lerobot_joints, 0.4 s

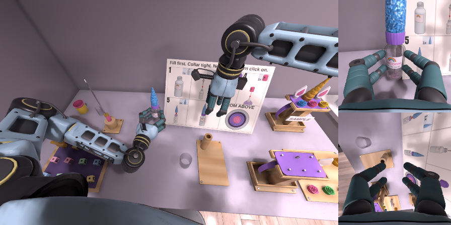R joints 114 22 -103 95 -68 85 -114, 447 -36 218, 0 1 -100, 100 6 0, 36, tips 18 -26 131, 19 26 131, -19 25 131, -19 -26 131. L joints 62 56 -119 133 -42 -90 -156, 446 183 93, 99 3 -14, 3 -100 3, 35, tips 19 26 130, 19 -25 130, -19 -25 130, -19 26 130. Torso joints 625. Base. Head 17 52. Camera 125 23 558, 59 18 -79, 29 -96 0
{"right_j1.pos": 113.9, "right_j2.pos": 22.0, "right_j3.pos": -102.6, "right_j4.pos": 95.0, "right_j5.pos": -68.1, "right_j6.pos": 84.8, "right_j7.pos": -113.6, "right_grip.pos": 32, "right_thumb_x.pos": 18.2, "right_thumb_y.pos": -25.5, "right_thumb_z.pos": 131.1, "right_index_x.pos": 18.6, "right_index_y.pos": 26.2, "right_index_z.pos": 131.3, "right_middle_x.pos": -18.6, "right_middle_y.pos": 25.4, "right_middle_z.pos": 130.6, "right_ring_x.pos": -18.6, "right_ring_y.pos": -25.6, "right_ring_z.pos": 130.8, "left_j1.pos": 62.0, "left_j2.pos": 56.1, "left_j3.pos": -118.6, "left_j4.pos": 133.0, "left_j5.pos": -42.0, "left_j6.pos": -90.2, "left_j7.pos": -155.9, "left_grip.pos": 31, "left_thumb_x.pos": 18.6, "left_thumb_y.pos": 26.1, "left_thumb_z.pos": 129.8, "left_index_x.pos": 18.6, "left_index_y.pos": -25.1, "left_index_z.pos": 130.0, "left_middle_x.pos": -18.6, "left_middle_y.pos": -24.7, "left_middle_z.pos": 129.8, "left_ring_x.pos": -18.6, "left_ring_y.pos": 25.6, "left_ring_z.pos": 130.2, "t1.pos": 625.1, "forward.pos": 0.0, "left.pos": 0.0, "turn_left.pos": 0.0, "pan.pos": 16.9, "tilt.pos": 51.9}

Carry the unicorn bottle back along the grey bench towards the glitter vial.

{"right_j1.pos": 114.9, "right_j2.pos": 27.9, "right_j3.pos": -102.9, "right_j4.pos": 98.8, "right_j5.pos": -68.7, "right_j6.pos": 86.3, "right_j7.pos": -115.5, "right_grip.pos": 32, "right_thumb_x.pos": 18.2, "right_thumb_y.pos": -26.2, "right_thumb_z.pos": 130.7, "right_index_x.pos": 18.6, "right_index_y.pos": 26.2, "right_index_z.pos": 131.2, "right_middle_x.pos": -18.6, "right_middle_y.pos": 24.7, "right_middle_z.pos": 130.6, "right_ring_x.pos": -18.6, "right_ring_y.pos": -25.8, "right_ring_z.pos": 130.9, "left_j1.pos": 61.1, "left_j2.pos": 55.1, "left_j3.pos": -107.7, "left_j4.pos": 118.9, "left_j5.pos": -25.4, "left_j6.pos": -97.4, "left_j7.pos": -152.3, "left_grip.pos": 18, "left_thumb_x.pos": 18.5, "left_thumb_y.pos": 8.4, "left_thumb_z.pos": 124.3, "left_index_x.pos": 18.6, "left_index_y.pos": 2.1, "left_index_z.pos": 119.3, "left_middle_x.pos": -18.6, "left_middle_y.pos": 3.9, "left_middle_z.pos": 118.3, "left_ring_x.pos": -18.6, "left_ring_y.pos": -3.5, "left_ring_z.pos": 118.2, "t1.pos": 625.1, "forward.pos": -0.1, "left.pos": -0.1, "turn_left.pos": 0.0, "pan.pos": 16.9, "tilt.pos": 51.8}
